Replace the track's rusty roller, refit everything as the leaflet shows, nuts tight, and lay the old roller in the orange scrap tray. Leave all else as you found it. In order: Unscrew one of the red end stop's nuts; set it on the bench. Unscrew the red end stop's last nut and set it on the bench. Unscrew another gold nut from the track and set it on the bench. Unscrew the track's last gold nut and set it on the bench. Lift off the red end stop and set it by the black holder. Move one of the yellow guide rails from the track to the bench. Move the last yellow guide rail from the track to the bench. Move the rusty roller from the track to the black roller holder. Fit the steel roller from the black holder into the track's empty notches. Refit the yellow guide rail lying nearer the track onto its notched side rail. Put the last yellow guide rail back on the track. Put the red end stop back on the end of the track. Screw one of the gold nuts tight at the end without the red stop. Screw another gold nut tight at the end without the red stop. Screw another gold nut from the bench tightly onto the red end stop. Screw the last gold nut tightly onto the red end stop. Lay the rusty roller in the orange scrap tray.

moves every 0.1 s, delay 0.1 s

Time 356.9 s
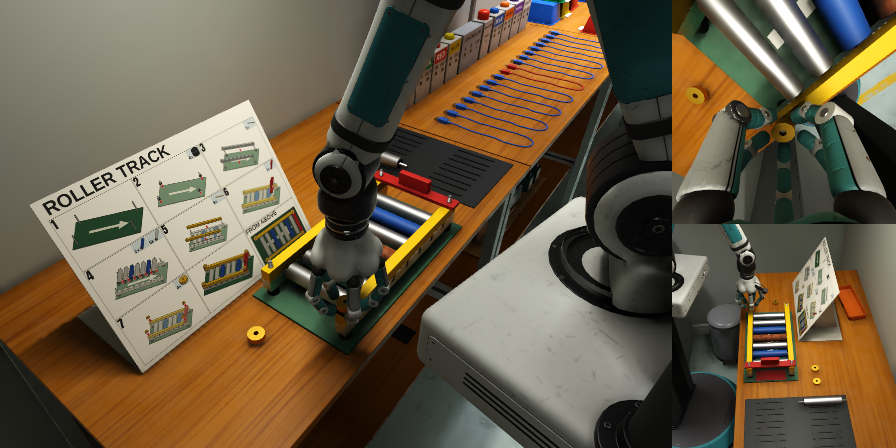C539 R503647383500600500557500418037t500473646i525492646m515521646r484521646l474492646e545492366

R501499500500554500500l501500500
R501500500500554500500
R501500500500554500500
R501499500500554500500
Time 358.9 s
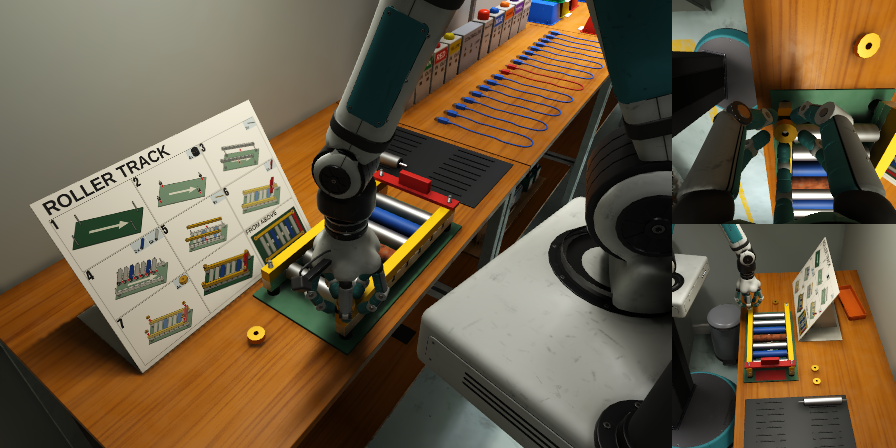C539 R503647383500600500524500597036t500474646i525492646m515521646r484521646l475492646e544492366

R501499500500554500500
R501499500500554500500
R501499500500554500500t500501500m499499500r501499500l501500500
R502499500500554500500t500505500i497501500m497496500r503497500l504501500
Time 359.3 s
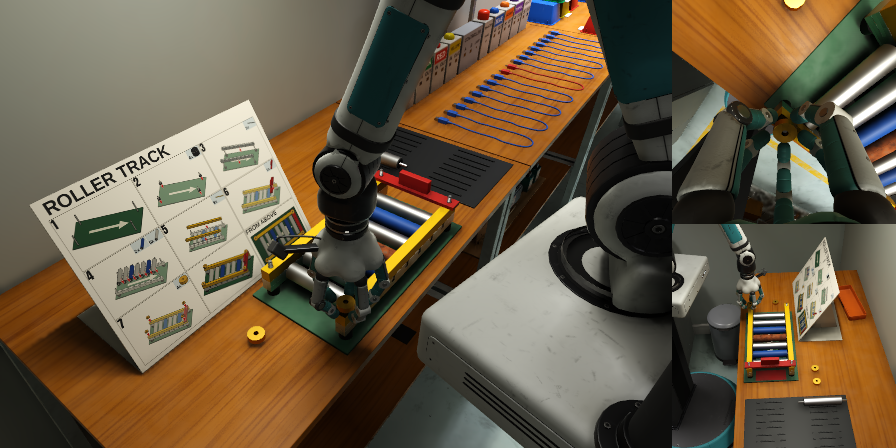C539 R503647383500600500587500550036t500474646i525492646m515521646r484521646l475492646e545492366

R501499500500553500500
R501499500500538500500t500505500i496501500m497496500r503496500l504502500
R501499500500517500500t500501500i496501500m497496500r503496500l504502500
Rt500499500i496501500m499500500r502496500l504502500
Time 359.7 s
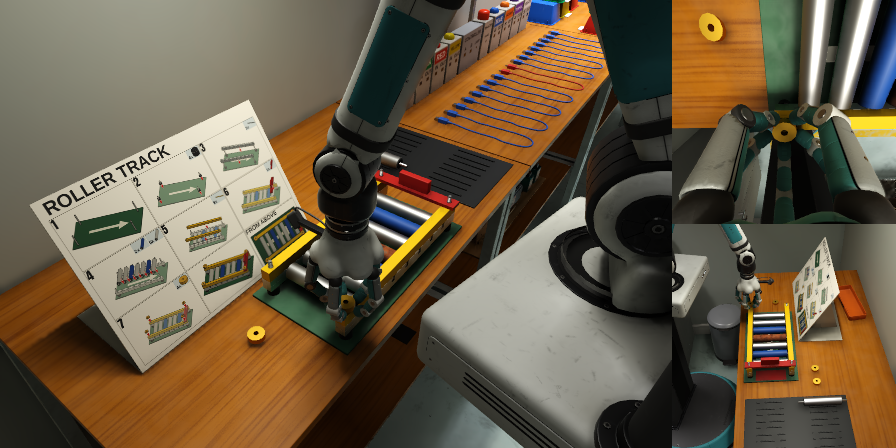C539 R503647383500600500599500488028t500478647i522493646m513517647r487518647l479493646e545492366

Ri496502500r503496500l505501500
R502500500500499500500i501500500r503496500l500500499
R502500500500484500500t500503499i498501499m497496498r501498499l504501498
R501500500500462500500t500507497i492503495m494491495r505493495l509503495
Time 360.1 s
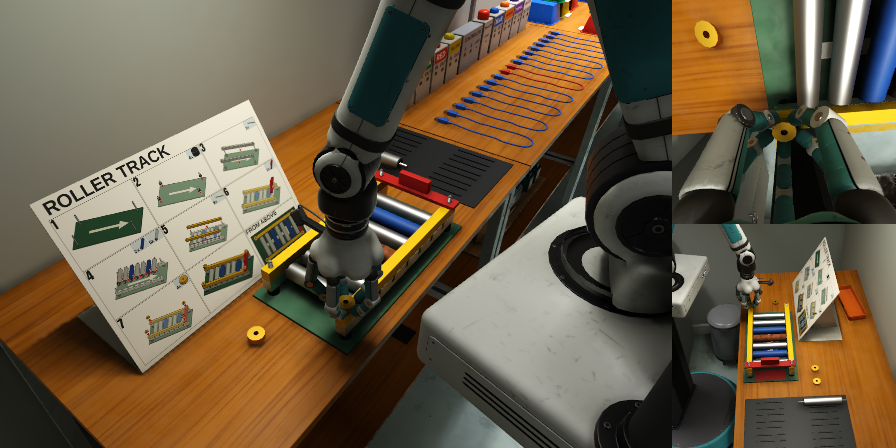C539 R503646383500600500600500490027t500477647i521493647m513518647r489515647l480493647e545492366

R501500501500449500500t500511495i485505493m491487493r508489492l515505493
R501499500500446500500t500511494i484504491m490486491r509488491l516505491
R501499500500446501500t500510495i484503492l515505492
R501499500500446501500r510490492
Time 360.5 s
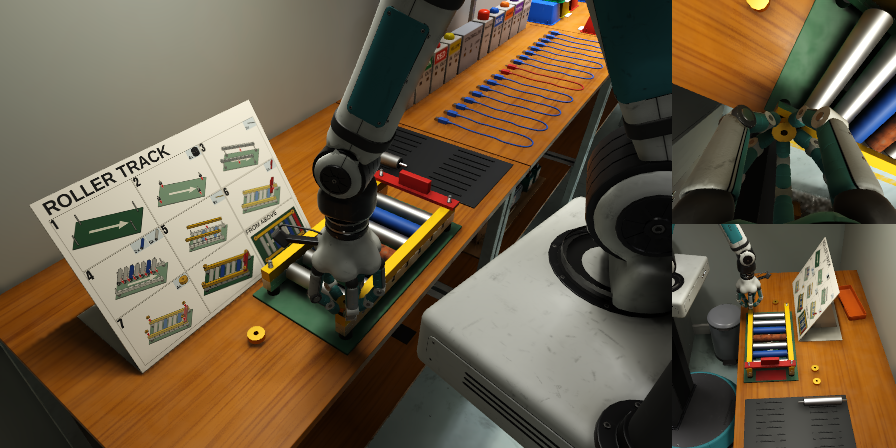C539 R503647383500600500580500559023t500480646i521495646m511517646r489514646l482494646e544492366

R501498499500446500500
R501499499500446500500
R501499499500446500500
R501498499500446500500
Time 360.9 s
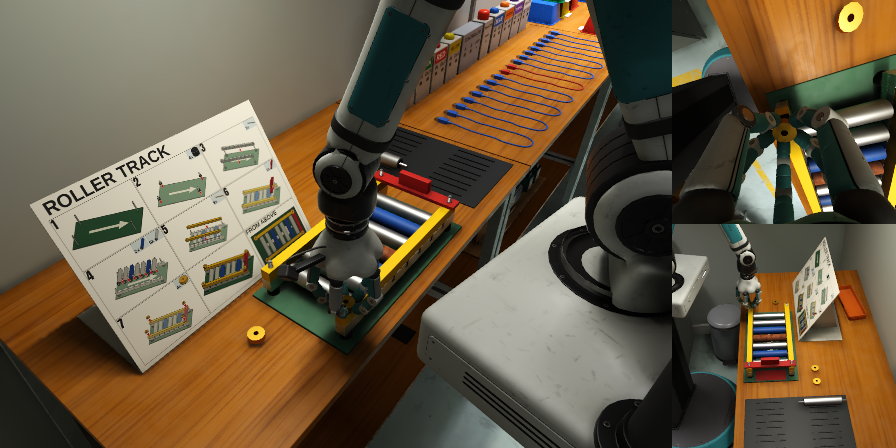C539 R503647383500600500514500599023t500480646i520495646m511517646r489514646l482495646e545492366

R501499499500446500500
R502499498499446500500
R502498498499446500500i485501493m492486492r511490492
R502499498500446500500
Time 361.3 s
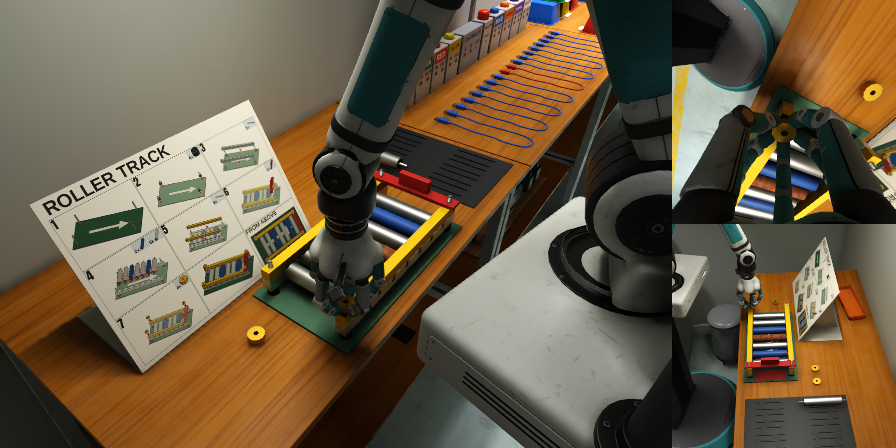C539 R503647383500600500438500579023t500480646i520495646m511517646r489514646l481495646e545492366

R502499498500446500500
R502498498500446500500
R503499498500446500500
R503499498500446500500
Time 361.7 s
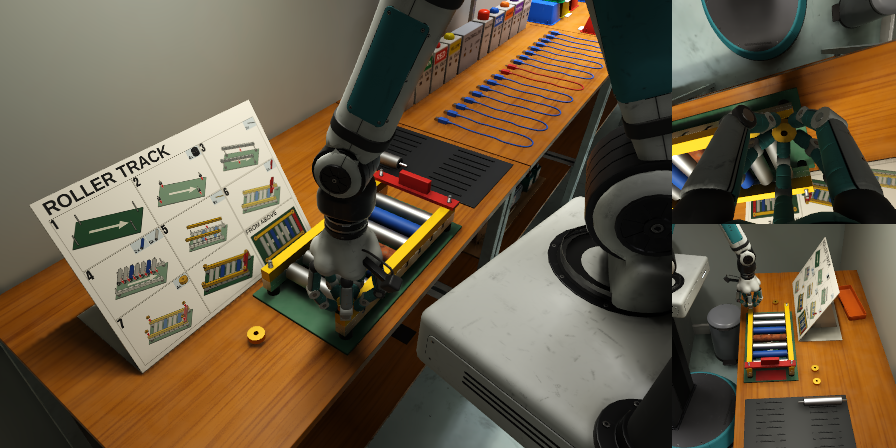C539 R503647383500600500401499511023t500480646i520495646m511517646r489514646l481495646e545492366

R503499498500446499500m492485491l516503491
R503499499500446499500
R503499499499446499500
R504499499499446500500
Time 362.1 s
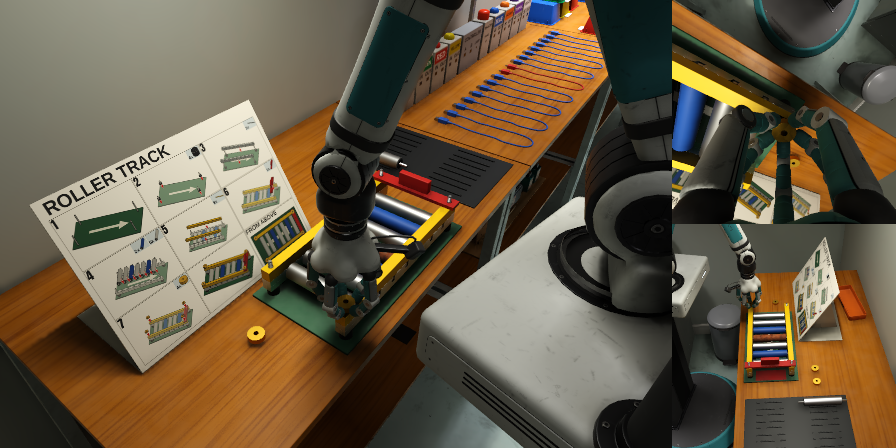C539 R503647383500600500423500436023t500480646i520495646m511516646r489514646l482495646e544492366

R504499499500446500500i485501492r512491492
R504499499500446500500
R504499500500446500500
R503499500500446500500
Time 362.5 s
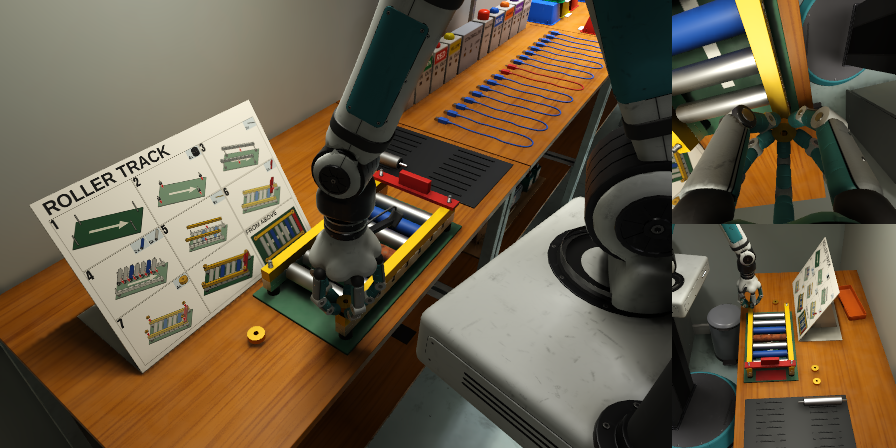C539 R503646383500600500492500400023t500480646i520494646m511516646r489514646l481495646e545492366

R503498500500446500500t500506497i491500496m494492495r507494496l510502495
R503498500500446500500t500501499i498500499m499499499r501499499l502500499
R503499500500451500500t500499500i501500500m500501500r499500500l499500500
R502499501500470500500m501500500r500501500
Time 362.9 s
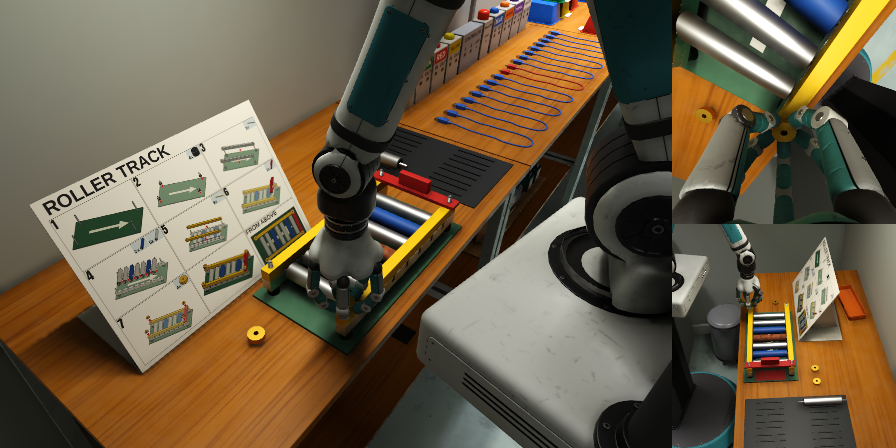C539 R503646383500600500571500430025t500478646i521494646m511517647r488515646l480494647e545492366

R502499501500489500500t500499500m501500500
Ri501499500m501501500r501501500l500500499
Rt500497500i503498500m502503500r499503499l497499499
Rr499504499
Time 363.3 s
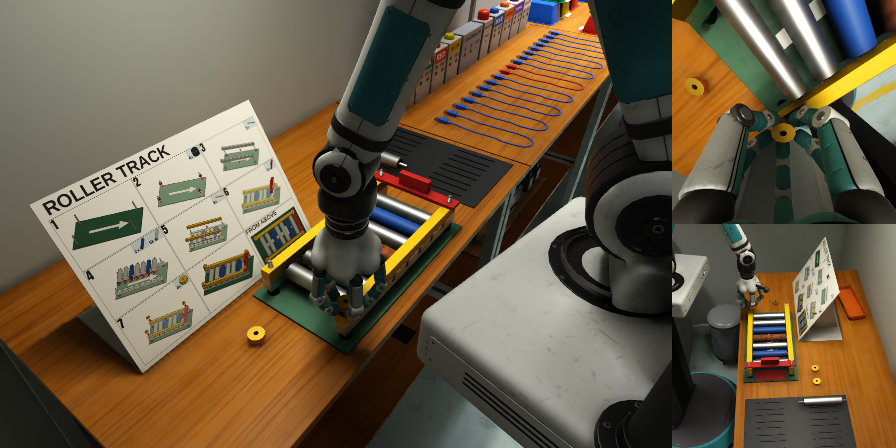C539 R503646383500600500578500437028t500477646i522494646m512518646r487516647l478494646e545492366

R501499500500503500500i502499500
R501499500500521500500m502502500r498503500l498499500
R501499500500541500500
R501499500500552500500r499502501l499499501
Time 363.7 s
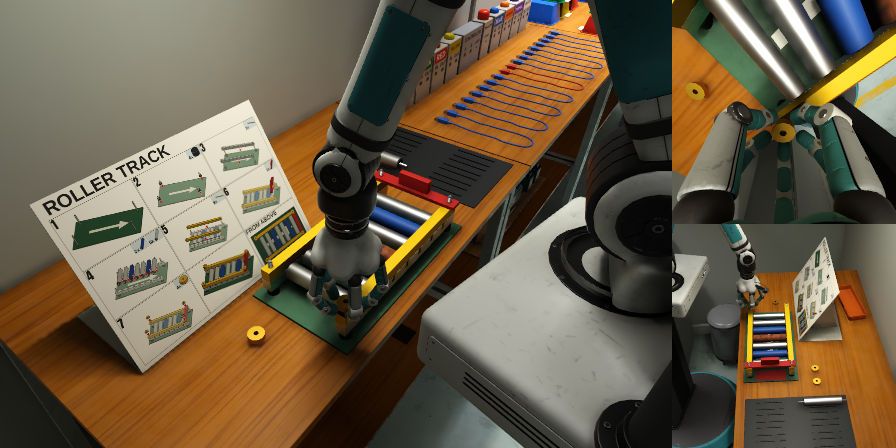C539 R503646383500600500563500423034t500475646i524493646m514520646r486520646l476493646e545492366

R501499500500554500500t500499500
R501499500500554500500i501499500
R502500500500554500500
R502500500500554500500
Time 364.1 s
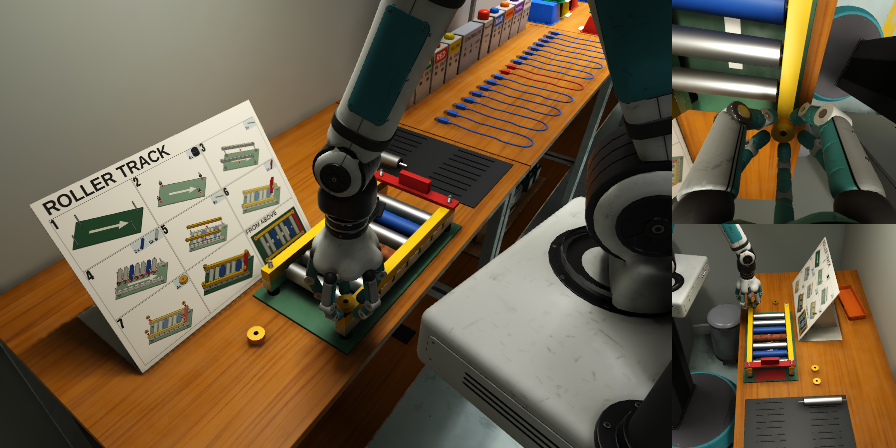C539 R503646383500600500489500401036t500474646i524492646m515521647r485521647l475492647e545492366

R501499500500555500500
R501499500500555500500
R501499500500554500500
R501499500500554500500
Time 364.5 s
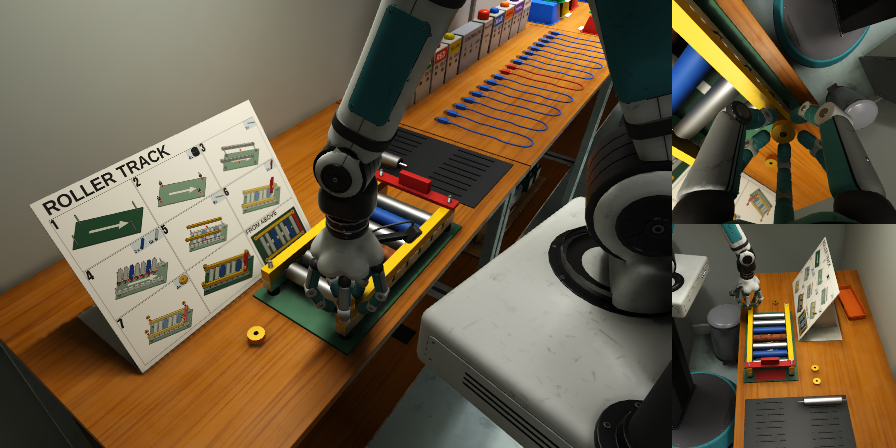C539 R503646383500600500420500440036t500474646i525492646m515521647r485521647l475492647e545492366

R501499500500554500500
R501499500500555500500
R501499500500555500500
R501499500500554500500
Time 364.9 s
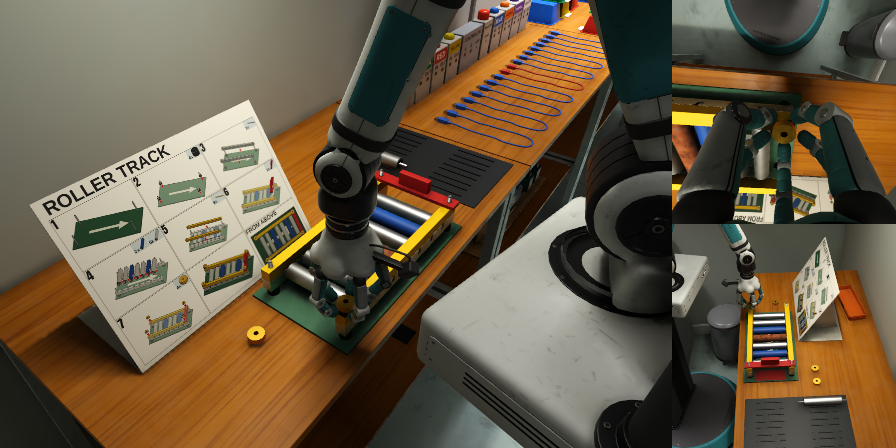C539 R503646383500600500401500516036t500474646i525492646m515521647r485521647l475492647e545492365

R501500500500554500500
R501500500500554500500
R502499500500554500500t500501500m500499500r501499500l502501500
R502499500500555500500t500504500i496501500m497496500r503496500l505502500
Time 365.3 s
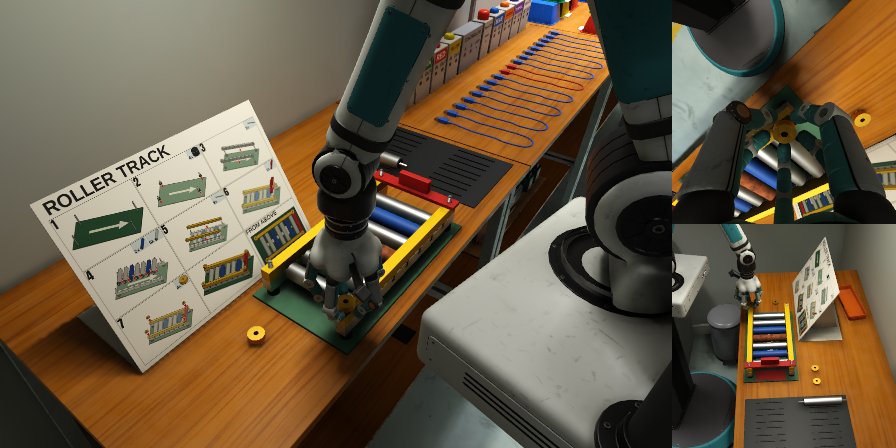C539 R503646383500600500442500582036t500474646i525492646m515521647r485521647l475492647e545492365

R502499500500552500500l505502500
R501499500500534501500t500504500m497496500r503496500l506502500
R501499500500514501500t500504500i496502500m497496500r503495500l506502500
Rt500504500i496502500m500500499l501500499
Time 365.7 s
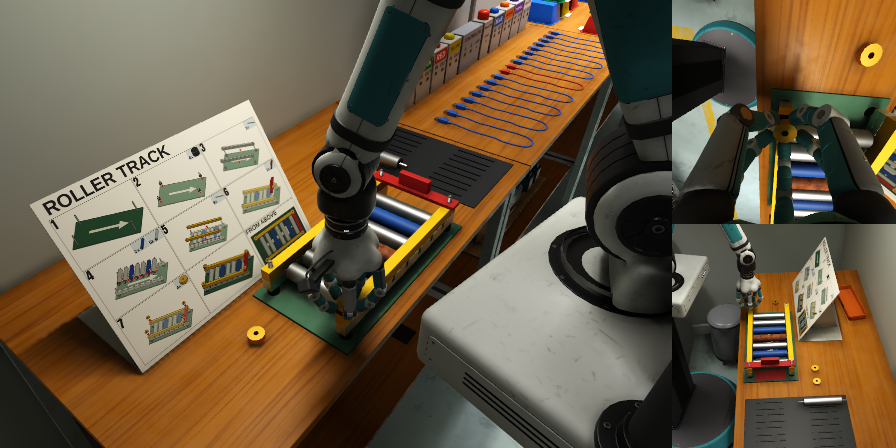C539 R503646383500600500500500600028t500478646i522493646m513518647r488517647l480494647e545492365

Rt500504500i500501500m500500499r500499499l501500499
R501500500500497500500t500502499i496501498m496496498r503496498l506502497
R501500500500479500500t500505497i491503495m492490495r506491495l513504495
R501499500500459500500t500509495i485505492m489486492r510486491l518505491
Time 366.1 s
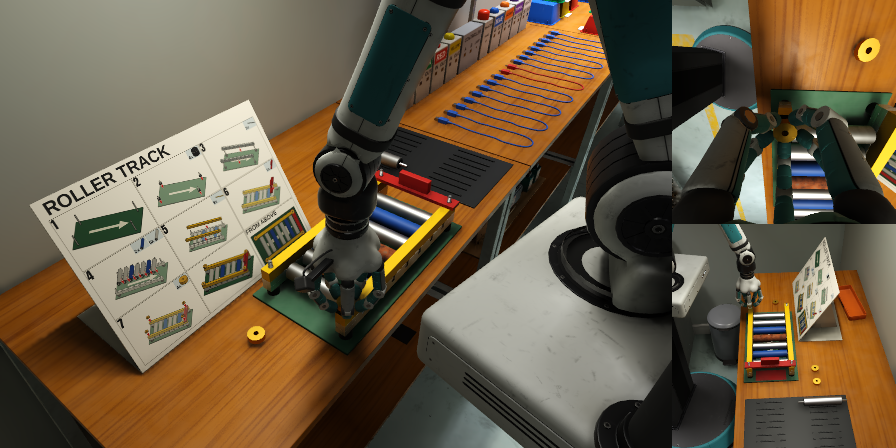C539 R503646383500600500495500600026t500480647i521493647m513518647r488517647l481494647e545492365

R501499500500448500500t500510495i484504492m490485492r511486491l518506491
R501499499500445500500
R501499499500445500500t500509495m491487492
R502499499500446500500
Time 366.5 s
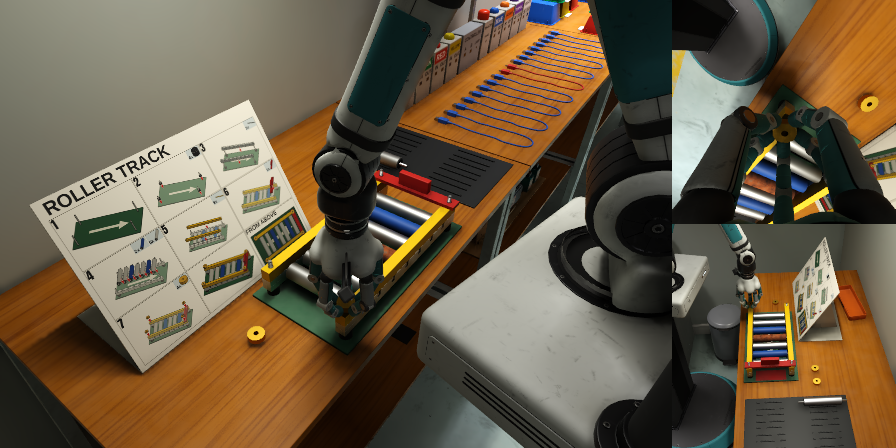C539 R503646383500600500428500569023t500481646i520494646m512516647r488515647l482494647e545492365

R502499499500446500500r511488491
R502499499500445500500
R502499499499445500500
R502499499499446500500
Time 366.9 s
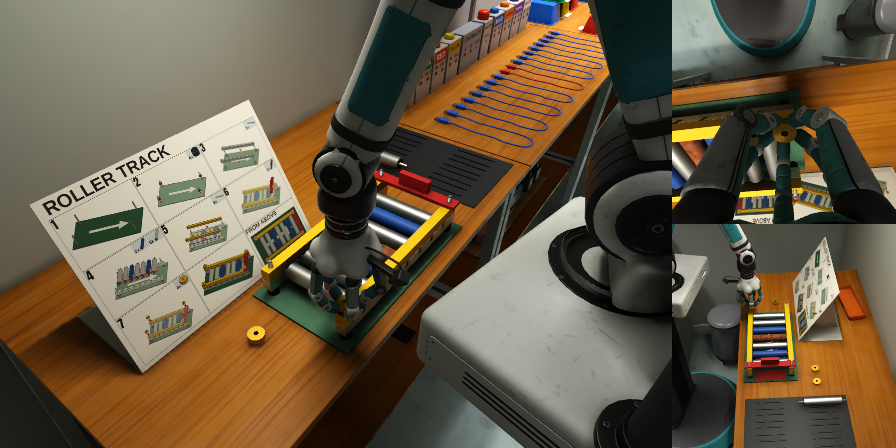C539 R503646383500600500401500486023t500481646i520494646m512516647r488515647l481494648e545492366

R502499499500446500500
R502499499500445500500
R503499499500445500500
R503499499500446500500i485502492r512489491l517507490
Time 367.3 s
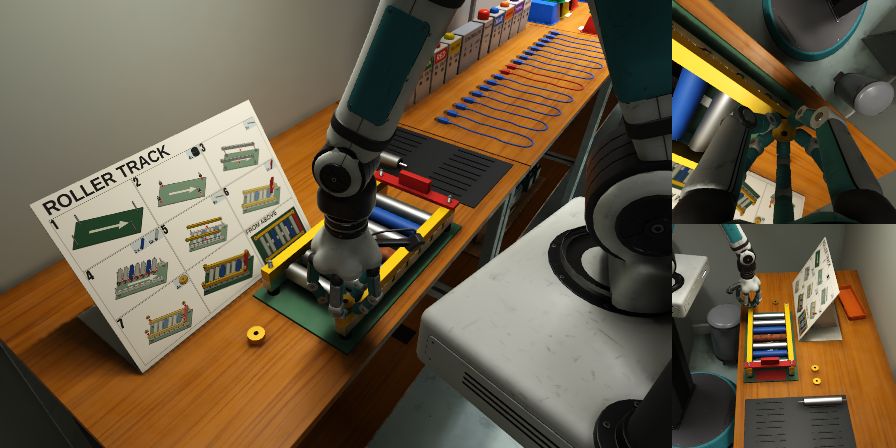C539 R503646383500600500434500425023t500481646i520494646m512516647r488515647l481494647e545492366

R503499499500446500500
R503499499500445500500
R503499499500445500500
R503499499500446500500
